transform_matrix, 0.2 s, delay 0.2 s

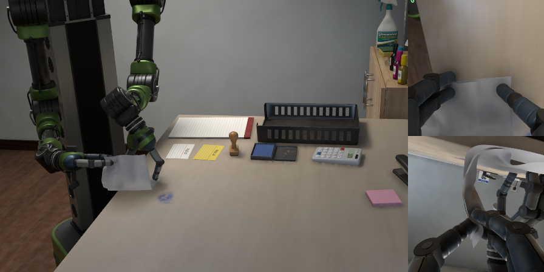R 572 -192 85, 69 72 0, -69 66 -31, 0, tips 0 -7 146, 12 3 147, -12 4 147. L 576 -85 17, 0 -1 -100, 81 59 -1, 52, tips 0 35 145, 12 -34 146, -12 -34 146. Camera 1964 -700 714, -80 48 -36, 53 84 -6
right matrix: 0.223 -0.687 0.692 0.572 -0.210 0.659 0.722 -0.192 -0.952 -0.306 0.003 0.085; gripper: 0.000; thumb: 0.000 -0.007 0.146; index: 0.012 0.003 0.147; middle: -0.012 0.004 0.147
left matrix: -0.585 0.811 -0.001 0.576 0.811 0.585 -0.009 -0.085 -0.007 -0.006 -1.000 0.017; gripper: 0.052; thumb: 0.000 0.035 0.145; index: 0.012 -0.034 0.146; middle: -0.012 -0.034 0.146

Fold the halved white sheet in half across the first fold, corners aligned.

right matrix: 0.434 -0.574 0.695 0.556 -0.415 0.557 0.719 -0.177 -0.800 -0.600 0.003 0.075; thumb: 0.000 0.010 0.137; index: 0.012 -0.011 0.140; middle: -0.012 -0.010 0.140
left matrix: -0.585 0.811 0.000 0.575 0.811 0.585 -0.004 -0.085 -0.003 -0.002 -1.000 0.012; gripper: 0.051; thumb: 0.000 0.035 0.146; middle: -0.012 -0.032 0.147
